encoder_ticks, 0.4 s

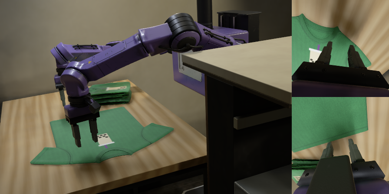R joints 83 31 107 72 -55 -126 2, 604 -183 78, -1 0 -100, 99 -15 -1, 45. L joints 123 19 34 68 -18 -81 -36, 619 215 73, 0 0 -100, 99 14 0, 45. Torso joints 639. Base. Camera 755 1195 526, -32 -89 -32, -93 36 -8
2990,2397,3268,2865,1420,613,2076,45,3443,2261,2432,2821,1844,1123,1643,45,639,0,0,2048

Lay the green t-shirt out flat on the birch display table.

2944,2343,3297,2776,1322,659,1909,45,3381,2252,2451,2771,1817,1138,1541,45,635,0,0,2048
